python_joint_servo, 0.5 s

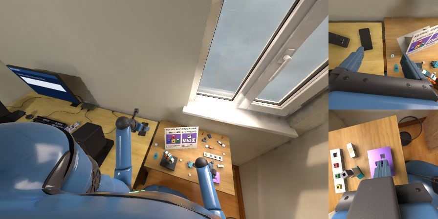R joints -15 -11 89 -33 -88 110, 345 -272 805, 0 -57 -82, -100 1 -1, 3. L joints 20 -5 128 16 -95 153, 467 291 1039, 51 -11 -85, -21 -98 -1, 94. Torso joints 788. Base. Camera 105 22 1711, 63 18 -76, 28 -96 0
right.servo_j([-0.260, -0.185, 1.554, -0.582, -1.545, 1.914])
right.gripper.move(0.003)
left.servo_j([0.352, -0.094, 2.240, 0.283, -1.659, 2.669])
left.gripper.move(0.094)
torso.move(0.788)
base.move(0.000, 0.000, 0.000)

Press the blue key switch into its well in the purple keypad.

right.servo_j([-0.259, -0.176, 1.513, -0.582, -1.517, 1.930])
right.gripper.move(0.000)
